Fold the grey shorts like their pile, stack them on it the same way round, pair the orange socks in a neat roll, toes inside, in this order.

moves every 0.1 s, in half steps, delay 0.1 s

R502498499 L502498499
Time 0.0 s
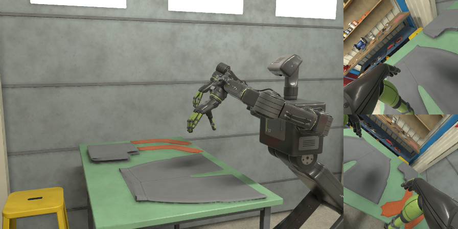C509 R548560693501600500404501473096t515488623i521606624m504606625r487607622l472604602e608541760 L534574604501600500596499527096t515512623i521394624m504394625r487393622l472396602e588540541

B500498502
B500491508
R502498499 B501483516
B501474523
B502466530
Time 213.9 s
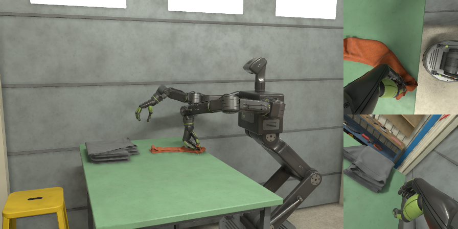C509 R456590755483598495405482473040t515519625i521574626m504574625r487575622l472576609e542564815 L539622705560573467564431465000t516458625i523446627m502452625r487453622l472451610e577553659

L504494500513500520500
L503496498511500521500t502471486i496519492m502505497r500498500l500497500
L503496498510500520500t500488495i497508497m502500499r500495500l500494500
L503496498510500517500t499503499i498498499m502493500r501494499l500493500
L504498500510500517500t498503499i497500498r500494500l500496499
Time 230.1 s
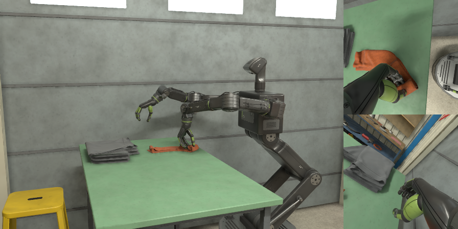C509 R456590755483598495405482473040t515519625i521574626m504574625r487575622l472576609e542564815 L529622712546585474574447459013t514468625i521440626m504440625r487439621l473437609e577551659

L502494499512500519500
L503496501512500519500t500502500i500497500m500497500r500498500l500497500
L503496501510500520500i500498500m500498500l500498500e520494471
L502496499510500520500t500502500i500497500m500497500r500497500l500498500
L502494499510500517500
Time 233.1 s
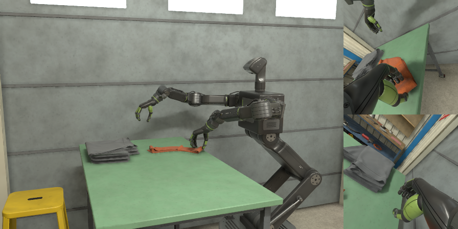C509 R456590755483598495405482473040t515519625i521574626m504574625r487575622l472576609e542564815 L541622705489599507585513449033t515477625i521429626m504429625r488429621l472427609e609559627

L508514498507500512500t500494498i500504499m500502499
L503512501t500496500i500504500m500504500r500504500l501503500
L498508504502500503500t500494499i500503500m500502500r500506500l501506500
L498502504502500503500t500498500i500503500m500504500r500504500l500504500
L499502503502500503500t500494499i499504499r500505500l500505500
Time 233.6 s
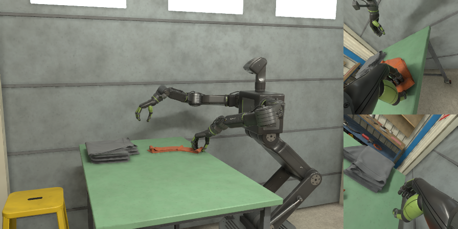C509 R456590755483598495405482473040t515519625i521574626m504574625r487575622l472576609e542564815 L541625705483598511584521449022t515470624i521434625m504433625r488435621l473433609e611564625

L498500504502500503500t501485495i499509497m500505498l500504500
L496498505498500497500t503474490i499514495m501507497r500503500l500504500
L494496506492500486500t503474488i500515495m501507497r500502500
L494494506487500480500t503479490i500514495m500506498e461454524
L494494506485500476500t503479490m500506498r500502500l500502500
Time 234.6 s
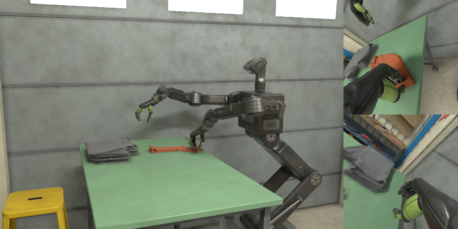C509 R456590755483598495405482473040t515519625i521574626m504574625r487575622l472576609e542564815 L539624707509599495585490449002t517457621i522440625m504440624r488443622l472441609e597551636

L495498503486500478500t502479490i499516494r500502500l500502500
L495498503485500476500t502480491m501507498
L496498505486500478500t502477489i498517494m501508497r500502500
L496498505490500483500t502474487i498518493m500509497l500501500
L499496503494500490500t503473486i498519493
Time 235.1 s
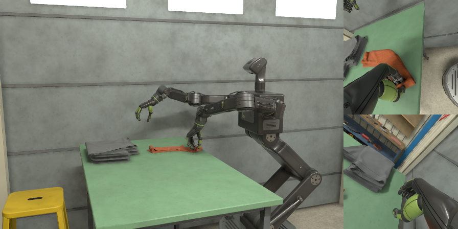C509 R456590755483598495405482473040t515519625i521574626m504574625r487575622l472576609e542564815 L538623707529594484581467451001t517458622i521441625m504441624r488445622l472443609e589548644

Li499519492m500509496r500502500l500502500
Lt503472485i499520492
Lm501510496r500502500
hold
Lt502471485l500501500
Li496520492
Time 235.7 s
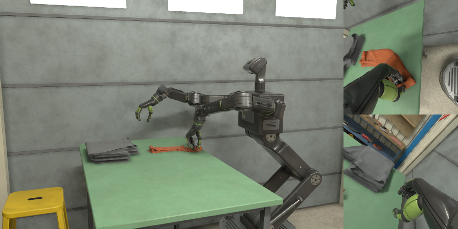C509 R456590755483598495405482473040t515519625i521574626m504574625r487575622l472576609e542564815 L538623707530594483580465451001t518458622i523442625m504442625r487447622l472445609e588548645

Lr500501500
Lt503471484i499522491m501510496l501501500
Lt504471484
Lr500501500
L502500499
L501500497t504470484
hold
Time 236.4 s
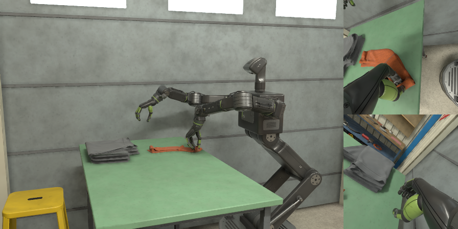C509 R456590755483598495405482473040t515519625i521574626m504574625r487575622l472576609e542564815 L538623707530594483580465451000t515457622i516441626m504443625r487448622l473447609e588548645

Lm500510495
Ll500501500
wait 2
L501494502495500496500
L501488502493500493500
L498486504494500490500
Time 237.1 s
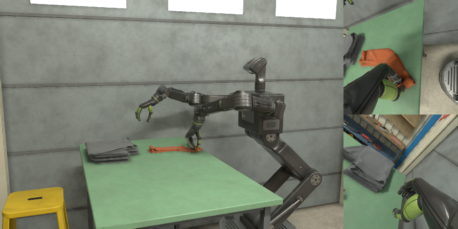C509 R456590755483598495405482473040t515519625i521574626m504574625r487575622l472576609e542564815 L538622707533592480579461452000t515457623i516441626m503443625r487449622l473448609e587548647

L497484502493500488500
L496482505490500487500
L496482505490500487500e479486534
L494482506491500485500
L493484507490500483500
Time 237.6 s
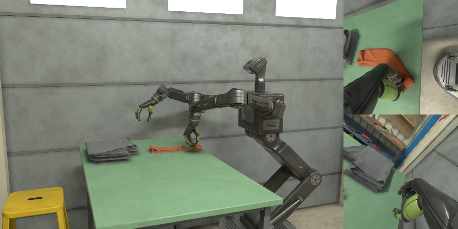C509 R456590755483598495405482473040t515519625i521574626m504574625r487575622l472576609e542564815 L537618708544585473573448456000t515457623i516441626m503443625r487449622l473448609e582545654

L491486508488500481500
L486486508486500481500
L483488510485500479500
L484490512486500478500
L482494513487500480500
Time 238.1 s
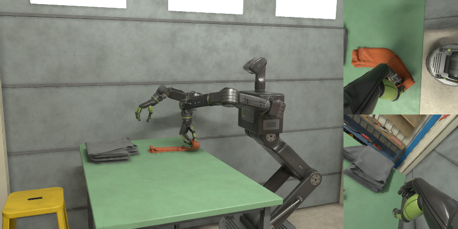C509 R456590755483598495405482473040t515519625i521574626m504574625r487575622l472576609e542564815 L533614710560571463561430463000t516457623i516441626m503443625r487449622l473448609e574546669

L481500512488500481500
L481508512490500483500
L481510512489500486500
L483512510490500487500
L485514509493500488500
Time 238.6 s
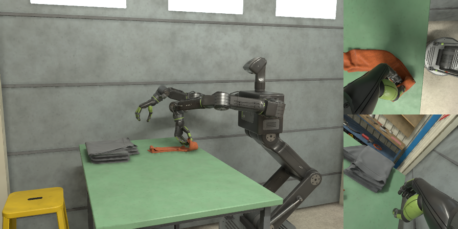C509 R456590755483598495405482473040t515519625i521574626m504574625r487575622l472576609e542564815 L527616714570557457549418471000t516457623i516441626m503443625r487449622l473448609e568554687

L486514508495500491500
L491512508495500496500
L491512505496500498500
L493512504
L496512505499502498500
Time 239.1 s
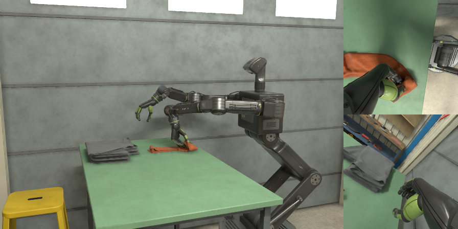C509 R456590755483598495405482473040t515519625i521574626m504574625r487575622l472576609e542564815 L524619716573552456545415474000t516457623i516441626m503443625r487449622l473448609e567562701

L498510501
L503506501499500498500
hold
Lr500501500
L505498497
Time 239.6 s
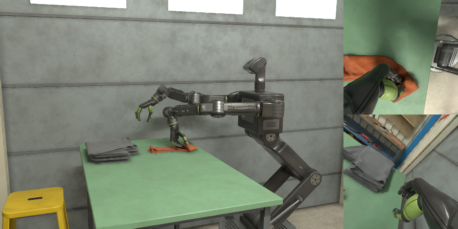C509 R456590755483598495405482473040t515519625i521574626m504574625r487575622l472576609e542564815 L523621716573551455544414474000t516457623i516441626m503444625r487449622l473448609e567566707

hold
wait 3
L505498497505500509500
L503498498509500515500e494486410
L502496496513498518500t503476489i504519493m501507497r500499500l500499500
L502496499514498519500t501492497i504511496m501503499r500495500l500495500e504500427
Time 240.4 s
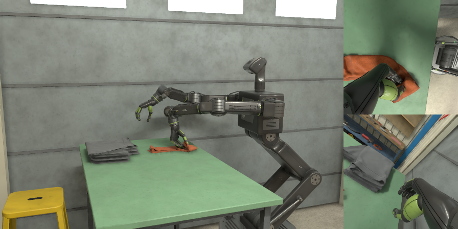C509 R456590755483598495405482473040t515519625i521574626m504574625r487575622l472576609e542564815 L523621717569558457550419470000t516457623i516441626m503444625r487450622l473448609e567564692

L503494498515500524500t499504501i502503499m501500500r500493500l500495500
L504494500517500527500t497507501i501501499m501499500r500494500l500494500
L505494497517500527500t497506501r500496500l500496500
L505494497517500527500t498506501i502499500m500497500r500497500l500496500
L505494497517500527500i501498500m500498500
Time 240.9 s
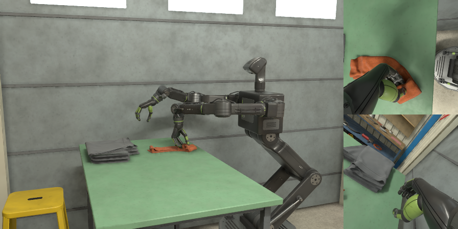C509 R456590755483598495405482473040t515519625i521574626m504574625r487575622l472576609e542564815 L522622717553578467567437460008t515465624i521442625m504442625r487442622l473440609e571561672

L503494498518500526500t500502500i500497500m500498500r500498500l500497500
L503496498517500525500t501500499
L505498497515500524500t501501499i500497500m500498500r500497500l500497500
L504496500514500522500i500498500m500498500
L504496500514500522500t500503500i500497500m500497500r500497500l500497500
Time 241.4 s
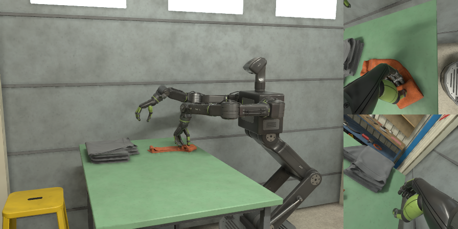C509 R456590755483598495405482473040t515519625i521574626m504574625r487575622l472576609e542564815 L522621717533592480579462452014t515468624i521438625m504439625r487438622l473436609e577562657

L503498501513500520500
L503498498512500519500t500502500i500498500m500497500r500497500l500498500
L503498498513500520500
L503496498514500522500t500502500i500498500m500498500r500498500l500498500
L503496498514500519500
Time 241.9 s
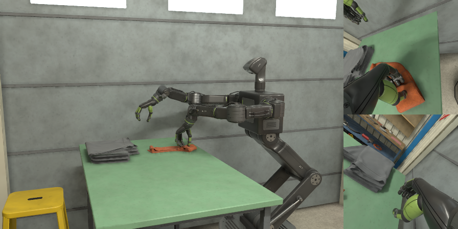C509 R456590755483598495405482473040t515519625i521574626m504574625r487575622l472576609e542564815 L522621717513599491584484449021t515471624i521435625m504435625r487434622l473433609e584565648

L503496498513500520500t500502500i500498500m500498500r500498500l500498500
L503494498514500522500
L504492500514500522500t500502500i500498500m500498500r500498500l500498500
L504492500514500522500
L506490499513500520500t500502500i500498500m500498500r500498500l500498500
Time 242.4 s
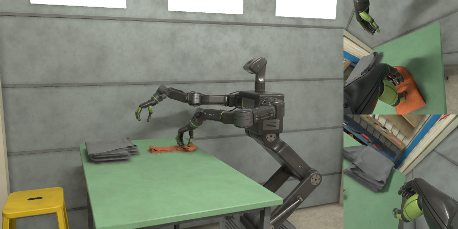C509 R456590755483598495405482473040t515519625i521574626m504574625r487575622l472576609e542564815 L521620717493600504585508448026t515474624i521433625m504432625r487432622l473430609e591570640

L508484498508500514500
L508478498504500507500t500503500i500498500m500498500r500498500l500498500
L511478495499500498500e504482495
L514480492495500491500t500503500i500497500m500497500r500497500l500497500e501474497
L517486490493500488500e499474498
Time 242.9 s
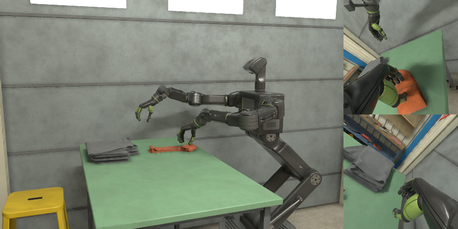C509 R456590755483598495405482473040t515519625i521574626m504574625r487575622l472576609e542564815 L523616716486599508585516449032t514477624i521430625m504430625r487429622l472427609e594568637

L521494489493500488500
L516494492
hold
hold
hold
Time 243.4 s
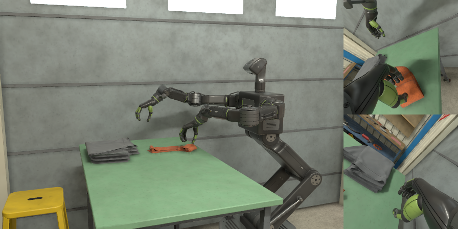C509 R456590755483598495405482473040t515519625i521574626m504574625r487575622l472576609e542565815 L526614714492600504585509448035t514478624i521428625m504428625r487427622l472425609e595565636

hold
hold
L502498503
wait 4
L507498500 B502500500
L514498503 B505500500
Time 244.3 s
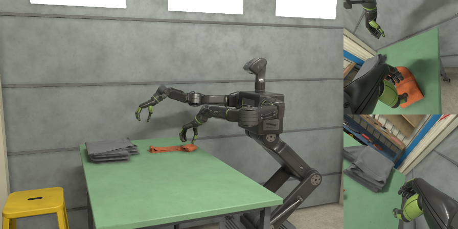C509 R456590755483598495405482473040t515519625i521574626m504574625r487575622l472576609e542565815 L527614715492600504585509448035t514478624i521428625m504428625r487427622l472425609e594565636

L517500504 B508500500
L518500506 B510501500
L523498507 B512501500
L528498507 B514500500
L530498507 B515500500
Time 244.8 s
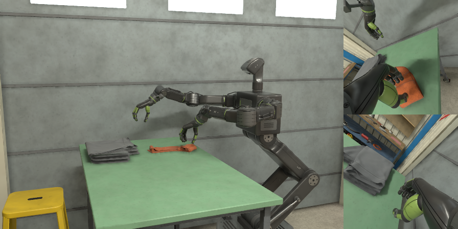C509 R450590753483598495405482473040t515519625i521574626m504574625r487575622l472576609e536565813 L526615715492600504585509448035t514478624i521428625m504428625r487427622l472425609e590566634

L531498509 B515501500
L531498509 B514501500
L529498508 B513500500
L526496508 B512500500
L523496507 B511500500
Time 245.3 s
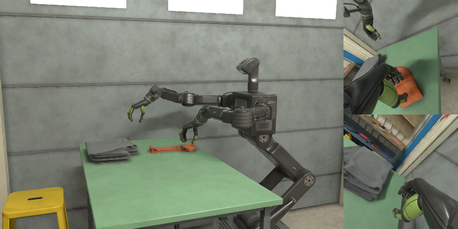C509 R443590751483598495405482473040t515519625i521574626m504574625r487575622l472576609e529565811 L527615715492600504585509448035t514478624i521428625m504428625r487427622l472425609e584566631

L517498504 B509501500
L514498503 B506501500
B503500500
L506498501
hold
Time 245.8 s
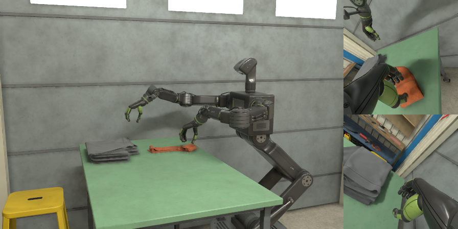C509 R440590750483598495405482473040t515519625i521574626m504574625r487575622l472576609e526565811 L526614714492600504585509449035t514478624i521428625m504428625r487427622l472425609e582567629

hold
hold
hold
L514502492499508498500t501501500i500499500l500499500
L525504483498514497500
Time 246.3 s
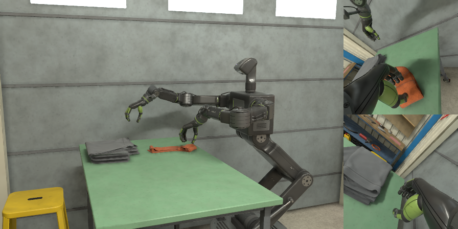C509 R440590751483598495405482473040t515519625i521574626m504574625r487575622l472576609e526565811 L527615714493600504584508446036t515478624i521428625m504428625r487427622l472425609e583567629

L523508481503510505500
L519512486512504516500t500500501m500501500l500501500
L519514488515500521500t500495500i499503500m500502500
L517512490515500521500t500501500i499500500m500501500r500501500
L515512493515500521500t500501500i500501500
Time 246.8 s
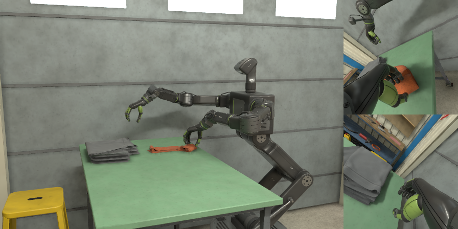C509 R440590750483598495405482473040t515519625i521574626m504574625r487575622l472576609e526565811 L532618710480597514580524444033t515477624i521428625m504429625r487427622l472426609e595573622

L510514496515500521500t500501500
L506516499514500519500
L506516499513500518500r500502500l500502500
L503516498508500514500t500495500i500502500m500502500
L502516499505500509500t500496500i500504500m500505500r500505500l500504500
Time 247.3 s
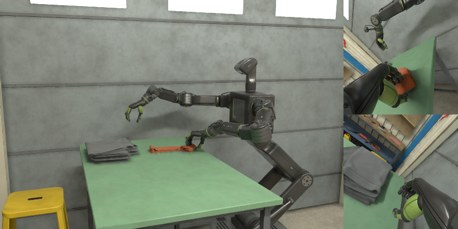C509 R440590750483598495405482473040t515519625i521574626m504574625r487575622l472576609e526565810 L533622710464590525574544449033t515477624i521429625m504429625r487429622l472427609e606583619

L498510504500500500500t500496500i500504500l500504500
L496506505496500493500t500496499m500502499r500505500l500506500
L494504506t501485496i500508498m500504498r500505500l500505500
L496504505t502482494i499510497m500505498l500504500
L498500504502500503500t503474490i499514496m500508498
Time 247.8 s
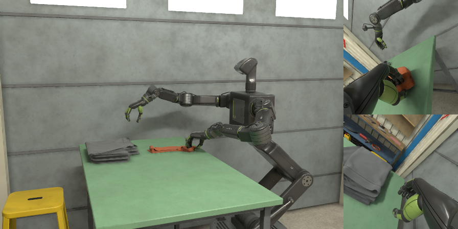C509 R440590751483598495405482473040t515519625i521574626m504574625r487575622l472576609e526565810 L531624711466591524574542448008t516460621i521439624m504436624r487437622l472435609e604584620

L499498503503500505500t503478490i499513496m500508498r500502500l500502500
L499498503t502481491i500513495m500507498r500503500l500503500
L498496504t502481491i500515495m501507498r500504500l500504500
L498496504499500498500i500516495m501508498
L498496504496500498500t502480490i499517494r500503500l501503500
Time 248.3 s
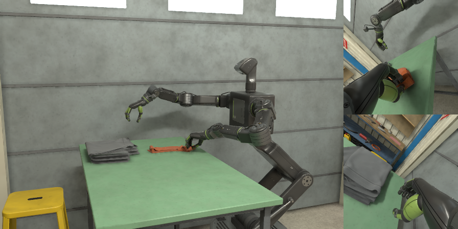C509 R440590751483598495405482473040t515519625i521574626m504574625r487575622l472576609e526565810 L531624711464590525574544449000t517455620i521439624m504440624r487441622l472439609e604585620

L499496503t502479489i499518493m500509497r500503500l501503500
L501496502i499518493
L501496502t502478488m500509496r500502499l500502500
Li499519493m501509496
Lr500502500l500501500
